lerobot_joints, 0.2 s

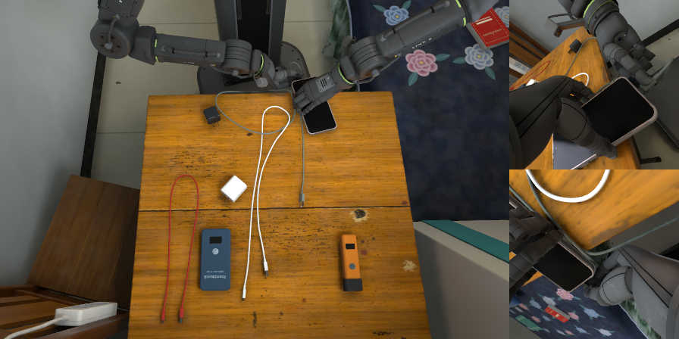R joints 3 37 -66 122 36 -43 152, 227 62 661, 3 100 -9, 3 -9 -100, 0, tips 11 33 104, 15 46 105, 1 45 104, -9 36 47, -18 36 42. L joints 76 46 -123 121 63 -24 -5, 307 70 668, -6 0 -100, -4 100 0, 74, tips 11 6 104, 18 -81 105, 4 -81 105, -10 -82 102, -23 -75 92. Torso joints 611. Base. Camera 769 -194 1551, -33 8 -94, 23 97 0
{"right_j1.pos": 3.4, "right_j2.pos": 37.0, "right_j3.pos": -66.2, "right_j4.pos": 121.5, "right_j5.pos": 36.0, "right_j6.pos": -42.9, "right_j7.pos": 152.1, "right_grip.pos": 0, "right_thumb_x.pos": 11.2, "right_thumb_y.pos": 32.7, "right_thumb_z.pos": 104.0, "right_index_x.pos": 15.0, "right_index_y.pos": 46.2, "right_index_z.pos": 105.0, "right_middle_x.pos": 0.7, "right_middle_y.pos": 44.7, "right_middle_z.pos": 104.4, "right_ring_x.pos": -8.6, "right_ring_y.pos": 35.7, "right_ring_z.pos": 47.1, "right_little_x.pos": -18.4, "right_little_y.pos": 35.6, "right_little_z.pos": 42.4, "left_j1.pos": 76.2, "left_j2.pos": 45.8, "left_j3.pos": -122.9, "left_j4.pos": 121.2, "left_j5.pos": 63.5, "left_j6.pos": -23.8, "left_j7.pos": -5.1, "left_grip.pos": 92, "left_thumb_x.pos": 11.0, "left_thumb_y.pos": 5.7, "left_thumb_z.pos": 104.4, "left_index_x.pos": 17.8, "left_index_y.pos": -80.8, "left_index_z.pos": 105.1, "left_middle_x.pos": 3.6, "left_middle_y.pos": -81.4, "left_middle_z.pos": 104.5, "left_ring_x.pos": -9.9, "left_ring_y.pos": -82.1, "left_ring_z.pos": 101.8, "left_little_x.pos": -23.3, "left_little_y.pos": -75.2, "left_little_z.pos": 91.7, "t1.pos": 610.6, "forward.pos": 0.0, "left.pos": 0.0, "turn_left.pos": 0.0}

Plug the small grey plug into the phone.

{"right_j1.pos": 3.9, "right_j2.pos": 36.6, "right_j3.pos": -66.2, "right_j4.pos": 120.9, "right_j5.pos": 36.4, "right_j6.pos": -42.9, "right_j7.pos": 151.9, "right_grip.pos": 0, "right_thumb_x.pos": 16.2, "right_thumb_y.pos": 60.6, "right_thumb_z.pos": 90.0, "right_index_x.pos": 16.3, "right_index_y.pos": 32.2, "right_index_z.pos": 98.9, "right_middle_x.pos": 4.6, "right_middle_y.pos": 32.7, "right_middle_z.pos": 97.6, "right_ring_x.pos": -8.7, "right_ring_y.pos": 35.8, "right_ring_z.pos": 47.0, "right_little_x.pos": -18.1, "right_little_y.pos": 35.6, "right_little_z.pos": 42.2, "left_j1.pos": 75.8, "left_j2.pos": 45.8, "left_j3.pos": -122.7, "left_j4.pos": 121.3, "left_j5.pos": 62.8, "left_j6.pos": -24.2, "left_j7.pos": -4.4, "left_grip.pos": 73, "left_thumb_x.pos": 13.4, "left_thumb_y.pos": -15.7, "left_thumb_z.pos": 106.6, "left_index_x.pos": 17.8, "left_index_y.pos": -68.1, "left_index_z.pos": 106.0, "left_middle_x.pos": 3.8, "left_middle_y.pos": -74.9, "left_middle_z.pos": 104.8, "left_ring_x.pos": -10.0, "left_ring_y.pos": -79.8, "left_ring_z.pos": 102.2, "left_little_x.pos": -23.3, "left_little_y.pos": -74.4, "left_little_z.pos": 91.6, "t1.pos": 610.4, "forward.pos": 0.0, "left.pos": 0.0, "turn_left.pos": 0.0}
